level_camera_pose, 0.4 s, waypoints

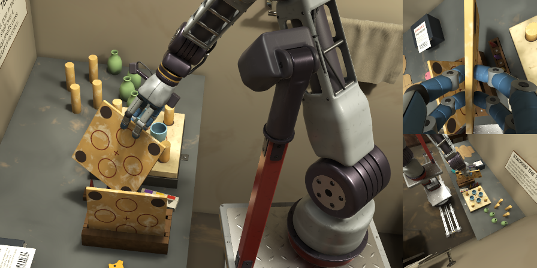R -70 1022 1029, -48 83 -28, 31 47 83, 1, tips 19 -7 146, 18 10 146, -18 9 146, -18 -8 146. Base. Camera 2054, 7 70 71, 100 -9 0
R483755507452583472531547583001t500500500i500500500m500500500r500500500 B500500500

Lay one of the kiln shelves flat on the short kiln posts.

R486758521423556469531575559000t500528482i500463474m500461473r500538472
